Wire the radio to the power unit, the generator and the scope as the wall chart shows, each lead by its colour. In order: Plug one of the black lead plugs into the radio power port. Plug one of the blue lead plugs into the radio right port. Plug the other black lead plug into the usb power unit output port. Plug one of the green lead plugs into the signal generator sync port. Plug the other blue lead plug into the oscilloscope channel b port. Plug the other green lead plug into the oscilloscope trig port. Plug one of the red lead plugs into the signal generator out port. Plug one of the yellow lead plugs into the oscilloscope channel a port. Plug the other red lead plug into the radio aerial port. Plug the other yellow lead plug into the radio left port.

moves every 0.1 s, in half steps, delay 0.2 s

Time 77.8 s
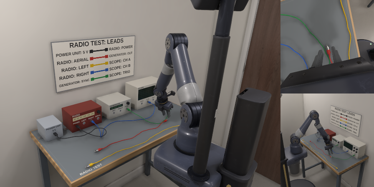C522 R552677591529591531573500431031e547547538

hold
hold
R502500500
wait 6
R502512498500500500495
R504526498
R504534498
R502534500
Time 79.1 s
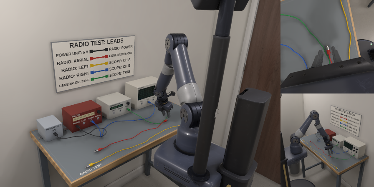C522 R552678591529591531573500431029e547548539

R500528500
R500518500
R500510498
hold
hold
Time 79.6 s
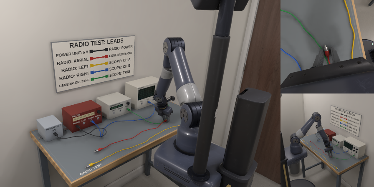C522 R552686591529591531573500431026e545553545

R502502498498500500500
R502502498498500500481
hold
hold
hold
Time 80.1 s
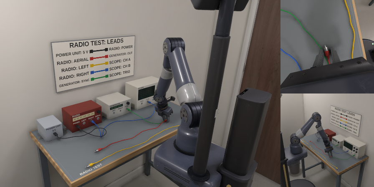C522 R552686591529591531573500431026e545553545

hold
hold
R492484501500496500500
R482464505500488500500
R469442512500478500500
R457430513500468500500
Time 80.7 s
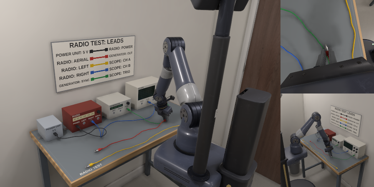C522 R551684591528591531574501433013e545552544

R447426512500464500500
R443428510500464500500
R436434507500464500500
R430440501500462500500
R423448496500462500500
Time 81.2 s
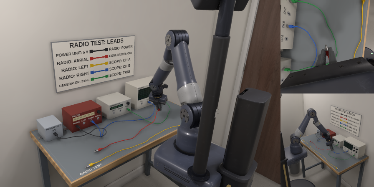C522 R537665595517591538591500458013e546542531

R419456490500464500500
R415466485500464500500
R412474481500462500500
R414484477500462500500
R412492473500462500500
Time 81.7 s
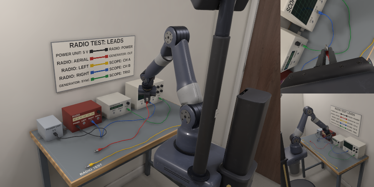C522 R518654593505591542599500488013e544537521

R411504471500464500500
R414514473500464502500
R416526476500462502500
R420538482500462500500
R425550490500462500500
